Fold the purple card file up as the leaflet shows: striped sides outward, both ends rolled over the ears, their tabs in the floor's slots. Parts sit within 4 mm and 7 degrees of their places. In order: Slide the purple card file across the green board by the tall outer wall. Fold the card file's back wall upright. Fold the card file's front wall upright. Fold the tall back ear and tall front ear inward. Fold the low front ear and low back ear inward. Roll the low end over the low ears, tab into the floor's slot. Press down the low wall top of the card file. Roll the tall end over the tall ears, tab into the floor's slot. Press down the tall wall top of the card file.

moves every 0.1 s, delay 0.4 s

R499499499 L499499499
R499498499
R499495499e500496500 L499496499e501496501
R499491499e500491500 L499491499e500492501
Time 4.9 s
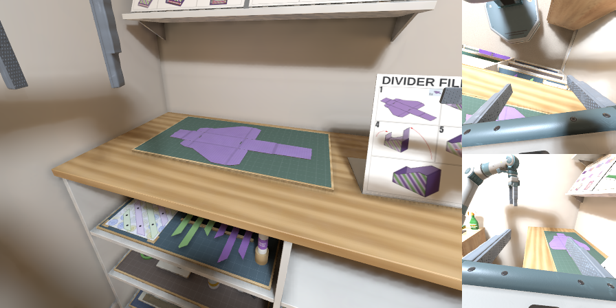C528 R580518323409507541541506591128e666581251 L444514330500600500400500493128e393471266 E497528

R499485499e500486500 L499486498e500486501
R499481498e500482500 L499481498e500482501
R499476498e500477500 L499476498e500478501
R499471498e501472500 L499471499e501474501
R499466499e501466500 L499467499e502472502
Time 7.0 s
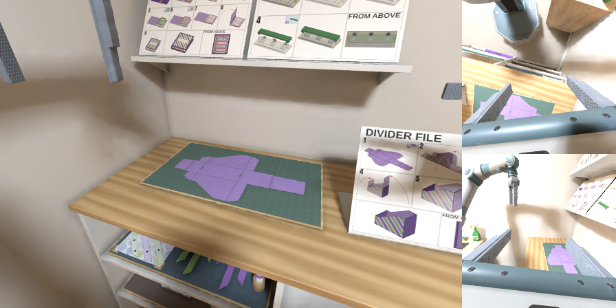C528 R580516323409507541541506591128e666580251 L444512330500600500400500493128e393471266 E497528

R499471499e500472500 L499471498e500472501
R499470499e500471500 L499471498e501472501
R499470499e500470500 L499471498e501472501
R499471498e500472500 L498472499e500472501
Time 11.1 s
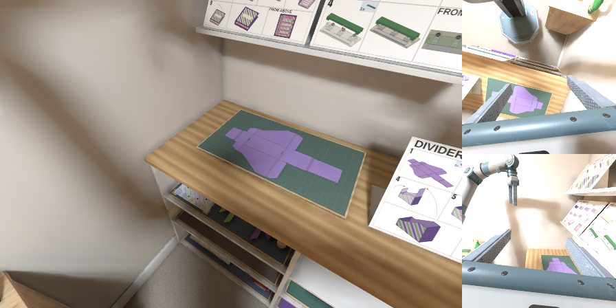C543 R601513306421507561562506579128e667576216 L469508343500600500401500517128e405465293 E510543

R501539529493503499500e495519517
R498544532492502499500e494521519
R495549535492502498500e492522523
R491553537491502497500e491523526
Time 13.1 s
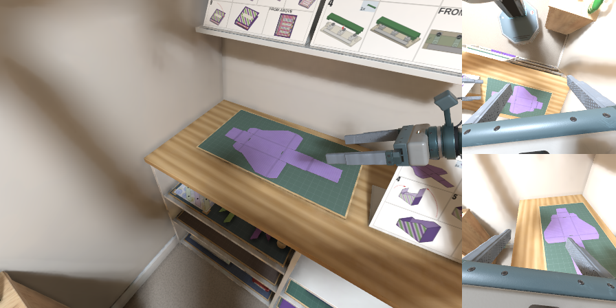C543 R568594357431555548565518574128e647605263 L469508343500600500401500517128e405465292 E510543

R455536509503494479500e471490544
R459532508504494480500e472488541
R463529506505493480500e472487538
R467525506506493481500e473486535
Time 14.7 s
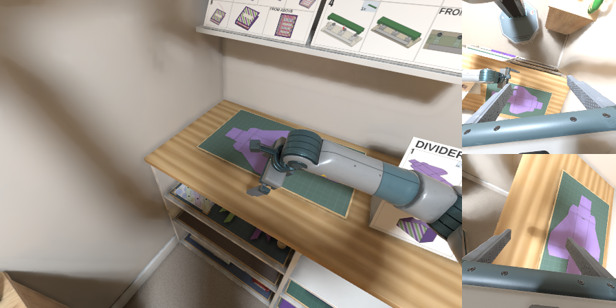C543 R524632368478584549539461584128e616593307 L469508343500600500401500517128e405465292 E510543

hold
hold
hold
hold
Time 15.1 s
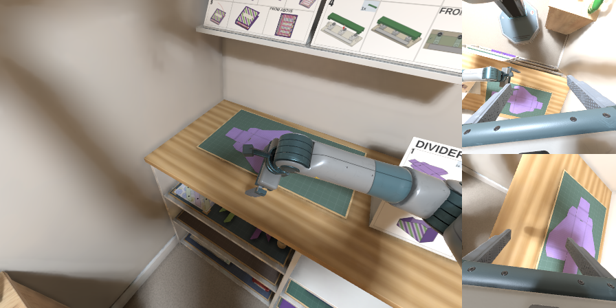C543 R522633369481583552536457583128e615591309 L469508343500600500401500517128e405465292 E510543

hold
R500498498
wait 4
B506498494
B517493481
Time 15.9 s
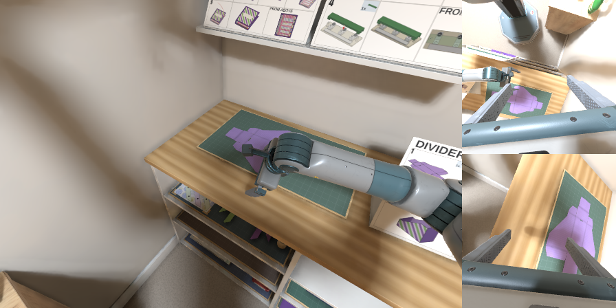C543 R522632369481584551535457583128e614591309 L469508343500600500401500517128e405465292 E510543

R502500500 B530488467
B539484457
B542482453
B539483456
B530487466
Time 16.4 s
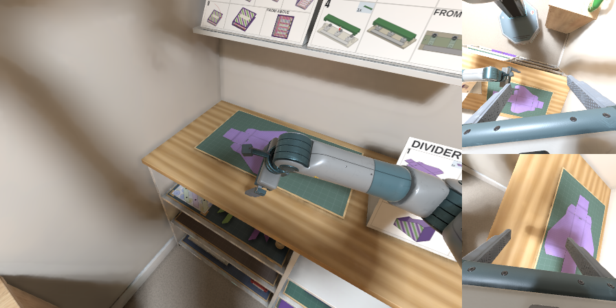C543 R523632370482584552535456583128e616591311 L469508343500600500401500517128e407465294 E510543

B517493480
hold
R496497496501500499500
hold
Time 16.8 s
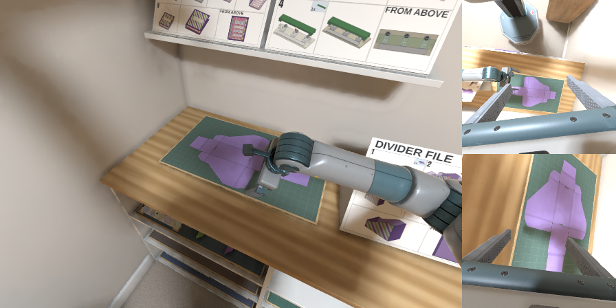C543 R522633369481584551536458583128e614590307 L470509343499600499401500517128e405464291 E510543

hold
hold
hold
hold
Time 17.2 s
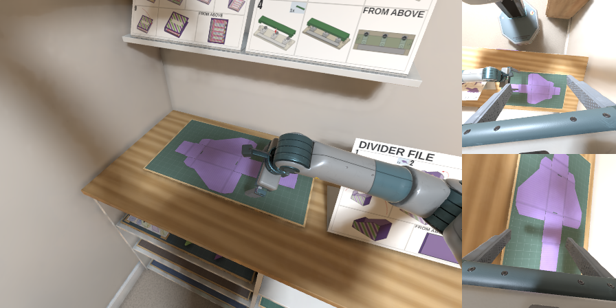C543 R522632368481583552535457583128e614591309 L469508342500600500401500517128e404464291 E510543

hold
R499497497
hold
hold
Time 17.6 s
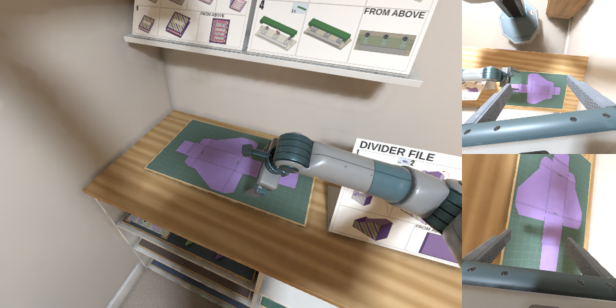C543 R522633369481584552535457583128e614591308 L469508343500600499401500517128e405465292 E510543

hold
hold
hold
L500499498
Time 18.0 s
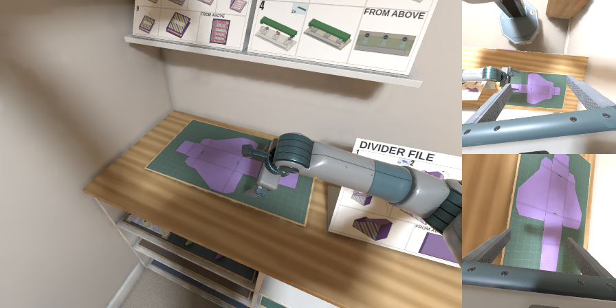C543 R522632369481583552535456583128e614591309 L469508343500600500401500517128e405465292 E510543

L501501500
L503503502
L505506505499499499500e503506512
L506508507e503509516
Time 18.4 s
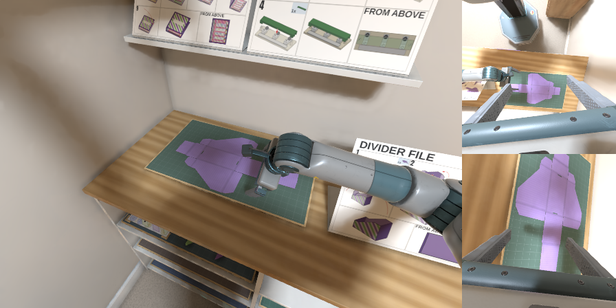C543 R522632369481584552535456583128e614591309 L469508343500600500401500517128e405465292 E510543

L507510509498498499500e502511520
L508512510498498499500e503513522
L510515512498497498500e503515525
L512518513498497498500e503518528
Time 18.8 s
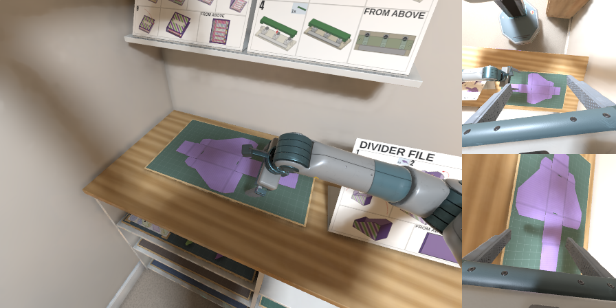C543 R522632369481584552535456583128e614591309 L470509344500600499401500517128e405465293 E510543

L513521516498496497500e503521530
L514523517497496497500e504524532
L514526518496495496500e504527534
L515528519496495496500e504530535
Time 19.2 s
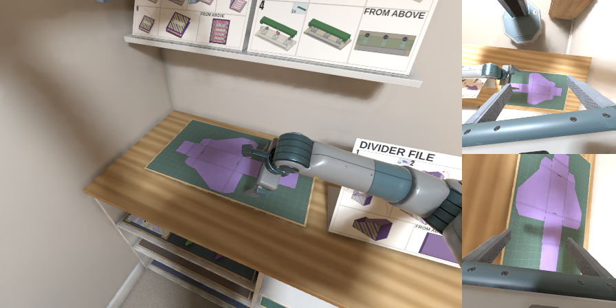C543 R522632369481584552535456583128e614591309 L472513347501600497401502514128e406469299 E510543

L516530520496494496500e503533536
L516533520496493495500e503536537
L516535520495492495500e503540537
L515538521494492494500e503543536
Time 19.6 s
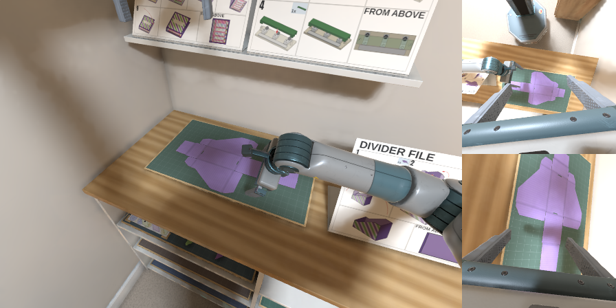C543 R522632369481584552535456583128e614591309 L476520353504600494401505510128e406475308 E510543

L515539521494491494500e503546536
L515541521493490494500e502549534
L514543521493489494500e502552533
L513545520492488494500e502555531
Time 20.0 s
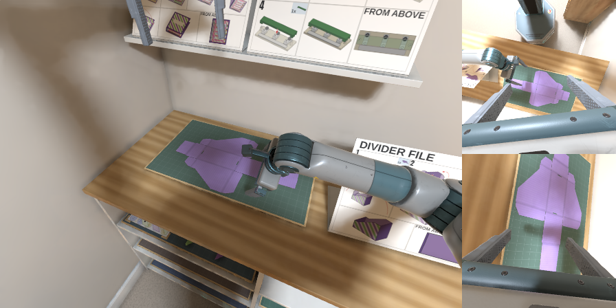C543 R522632369481584552535456583128e614591309 L481531360510599490401510502128e407486319 E510543

L511546519492487494500e501556528
L510548519491486494500e500558525
L508549518491485494500e499559522
L507550517491484495500e499561519
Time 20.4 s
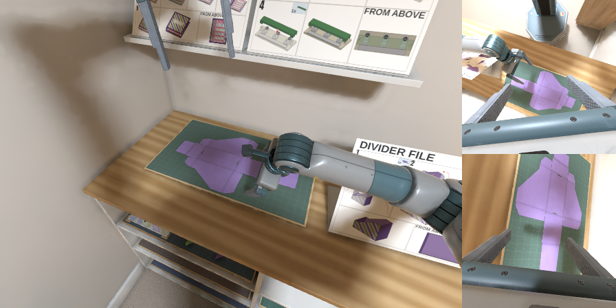C543 R522632369481584552535456583128e614591309 L486544367517597484402516491128e407500330 E510543

L505551516490484495500e499561516
L503552515490483496500e499561513
L501552514490483496500e497560509
L499552512490483496500e495559505
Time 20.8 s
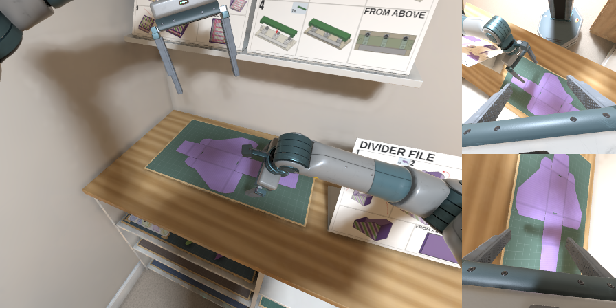C543 R522632369481584552535456583128e614591309 L489559373527594478406521474128e406518337 E510543

L496552511490483497500e495558503
L494552510489482497500e497557501
L493552509489482498500e495554497
L492551507489483499500e496551495
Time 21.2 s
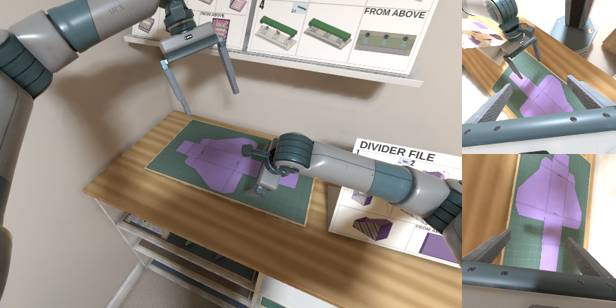C543 R522632369481584552535456583128e614590308 L490576379535590473413521455128e405537341 E510543

L490550505490483499500e495550493
L489548504490484500500e496548491
L488546502490484500500e495544490
L488544501491485500500e496538491
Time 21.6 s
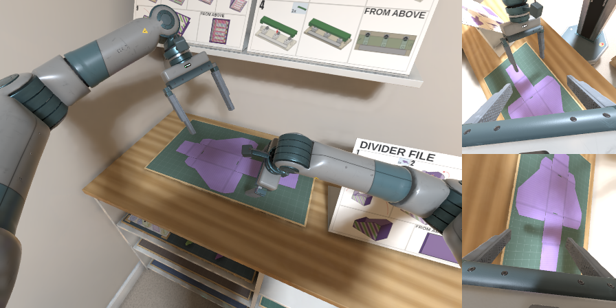C543 R522632369481584552535456583128e614591308 L489592383544585470424517437128e403555341 E510543

L488541500491486500500e496537489
L487539499492487501500e496533489
L487535498493488501500e497530490
L488532498493490501500e497525490
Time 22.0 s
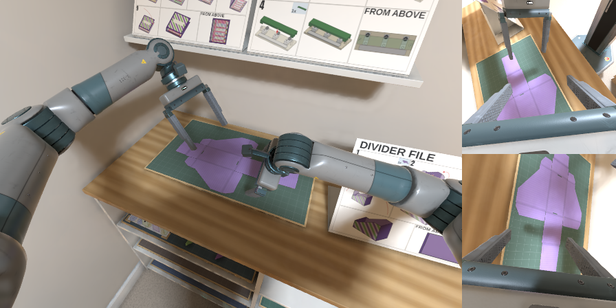C543 R522632369481584552535456583128e614591308 L485608385550581469437510423128e400570339 E510543

L489527498494491501500e499523491
L491524498495492501500e500519493
L492520497496493501500e499516493
L494516497497495501500e500512495
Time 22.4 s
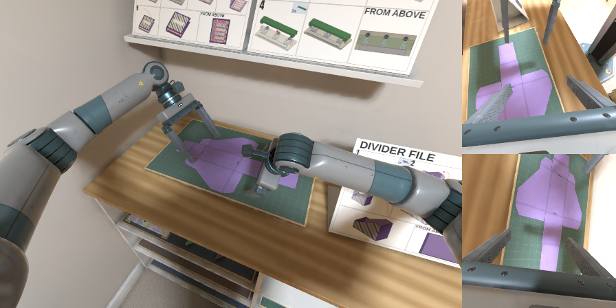C543 R522632369481584552535456583128e614591308 L481622385554578469450501414128e398581335 E510543

L495511497498496501500e501509497
hold
L499502498
hold
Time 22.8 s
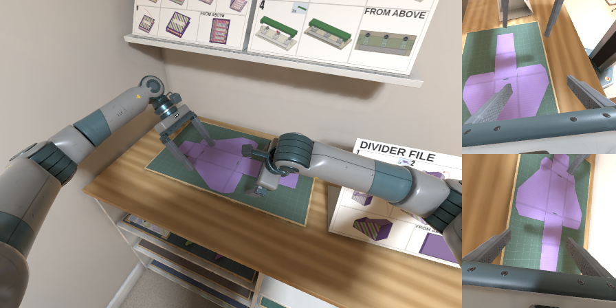C543 R522632369481584552535456583128e614591308 L478630384557577470458496409128e396588331 E510543

hold
hold
hold
L501499499499500500500
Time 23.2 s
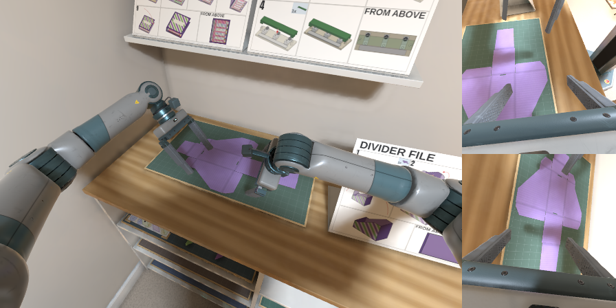C543 R522632369481584552535456583128e614591309 L476633384557576470461494408128e396590330 E510543

R502502506496501499500
R503507519489502497500
R504511532483503495500 L501499499500500500475
R504514539479503493500
R505515541478503493500 L500499499501500500460
R505516541477503493500 L500499498500500500474
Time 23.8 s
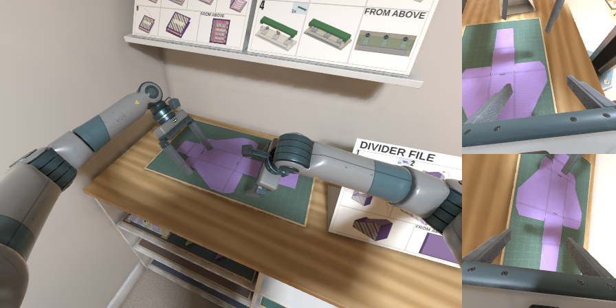C543 R522633369482584551535457583128e614591309 L476633384557576470461493408128e396590330 E510543

R505517539478503494500 L500498498500500500460
R504518536480503494500 L501499498500500500466
R504519532483503495500 L501499499500500500462
R504520526486503495500
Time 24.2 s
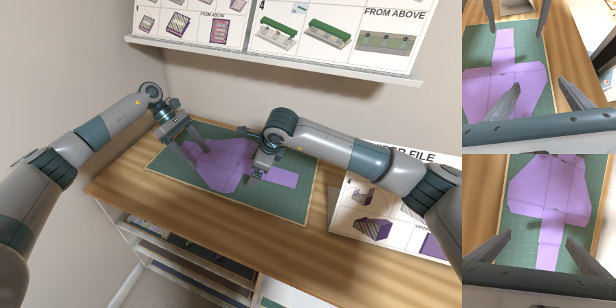C543 R523637380489594533535473589128e604585316 L476634384557576470461493408087e396590330 E510543

R504522519490502496500 L501498498500500500487
R503523511494501497500 L501498498
R503523505498501498490
R502522501
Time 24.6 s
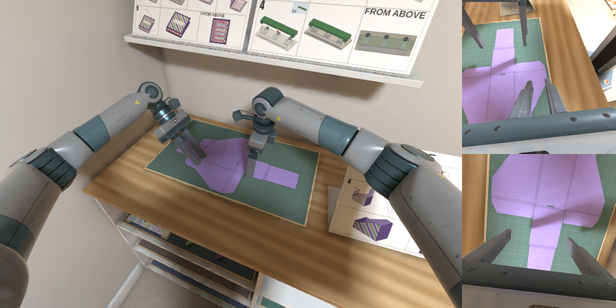C543 R524643393496599510537493593128e586579324 L476634384557576470461493408013e396590330 E510543

R502521499
R501518499501500500500
R501515498
R500511499
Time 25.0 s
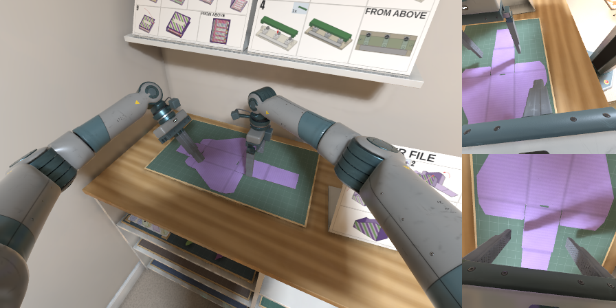C543 R525650398500600499539501592127e572578326 L476634384557576470461493408000e396590330 E510543

R500508499
R501505498
hold
hold
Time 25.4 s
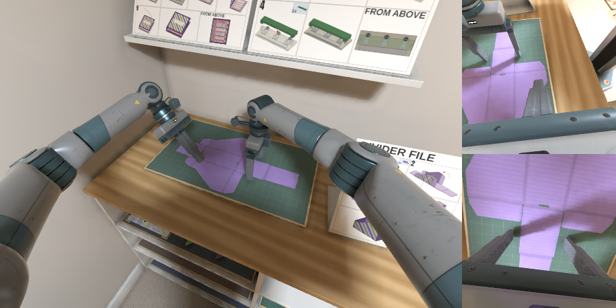C543 R525657398500600500539500592118e570581325 L476634384557576470461493408000e396590330 E510543

hold
hold
hold
L502498498
